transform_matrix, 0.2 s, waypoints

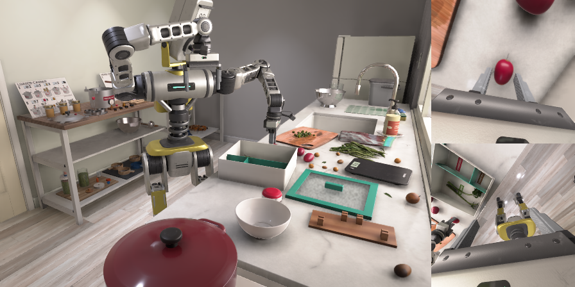R 276 39 344, 0 0 -100, 0 -100 0, 110. L 166 422 39, 0 0 -100, 74 -67 0, 49. Base. Camera 1329 -307 504, -88 33 -33, 35 94 0
right matrix: 1.000 0.000 0.000 0.276 0.000 -1.000 0.000 0.039 0.000 0.000 -1.000 0.344; gripper: 0.110
left matrix: 0.673 0.740 0.000 0.166 0.740 -0.673 -0.001 0.422 -0.001 0.000 -1.000 0.039; gripper: 0.049
base: 0.000 0.000 0.000

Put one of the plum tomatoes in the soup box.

right matrix: 1.000 0.000 -0.001 0.276 0.000 -1.000 0.000 0.039 -0.001 0.000 -1.000 0.344
left matrix: 0.672 0.741 0.001 0.166 0.741 -0.672 0.000 0.422 0.001 0.001 -1.000 0.020
base: 0.000 0.000 0.001
